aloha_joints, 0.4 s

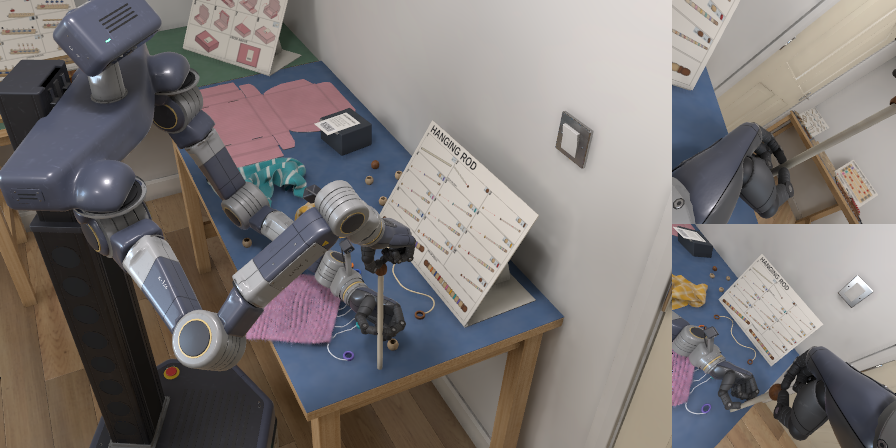R joints 43 79 -50 80 82 -90 -18, 558 -205 1069, 1 0 -100, 67 74 1, 0, tips 17 37 106, 19 52 107, 6 44 74, -10 40 66, -21 39 60. L joints -13 31 -33 55 135 -17 -25, 558 -212 888, -1 -100 5, -100 2 7, 0, tips 16 -35 106, 19 -54 108, 6 -45 63, -10 -43 56, -22 -42 51. Torso joints 543. Base. Camera 560 -1169 1953, -7 77 -63, 100 7 -2
[-0.222, 0.534, -0.570, 0.957, 2.355, -0.294, -0.441, 0.00, 0.016, -0.035, 0.106, 0.019, -0.054, 0.108, 0.006, -0.045, 0.063, -0.010, -0.043, 0.056, -0.022, -0.042, 0.051, 0.748, 1.385, -0.879, 1.389, 1.427, -1.576, -0.315, 0.00, 0.017, 0.037, 0.106, 0.019, 0.052, 0.107, 0.006, 0.044, 0.074, -0.010, 0.040, 0.066, -0.021, 0.039, 0.060, 0.543, 0.000, 0.000, 0.000]

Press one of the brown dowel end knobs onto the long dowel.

[-0.226, 0.540, -0.567, 0.944, 2.359, -0.299, -0.442, 0.00, 0.016, -0.047, 0.101, 0.023, -0.039, 0.095, 0.006, -0.045, 0.064, -0.010, -0.043, 0.056, -0.021, -0.041, 0.051, 0.752, 1.339, -0.904, 1.390, 1.397, -1.553, -0.339, 0.00, 0.018, 0.040, 0.107, 0.019, 0.051, 0.108, 0.006, 0.044, 0.073, -0.010, 0.040, 0.066, -0.021, 0.039, 0.060, 0.542, 0.000, 0.000, 0.000]
